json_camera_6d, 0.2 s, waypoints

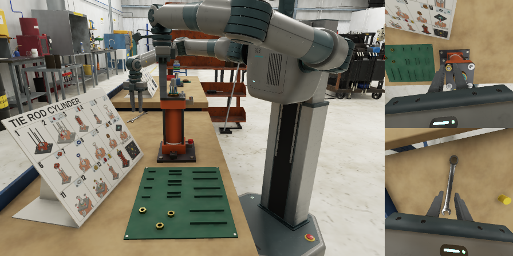R -322 -104 1465, -1 95 33, 96 10 -28, 34. L -106 -126 918, -1 95 33, -15 -32 93, 25. Base. Camera 430, 1 -94 -33
{"right": {"position": [-0.322, -0.104, 1.465], "rotation": [0.295, -0.308, 0.904, 0.955, 0.103, -0.277], "gripper": 0.034}, "left": {"position": [-0.106, -0.126, 0.918], "rotation": [-0.988, 0.040, -0.150, -0.155, -0.324, 0.933], "gripper": 0.025}, "base": [0.000, 0.000, 0.000]}

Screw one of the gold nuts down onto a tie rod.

{"right": {"position": [-0.322, -0.104, 1.465], "rotation": [0.295, -0.308, 0.904, 0.955, 0.103, -0.277], "gripper": 0.034}, "left": {"position": [-0.106, -0.126, 0.918], "rotation": [-0.928, 0.113, -0.356, -0.373, -0.305, 0.876], "gripper": 0.000}, "base": [0.000, 0.000, 0.000]}
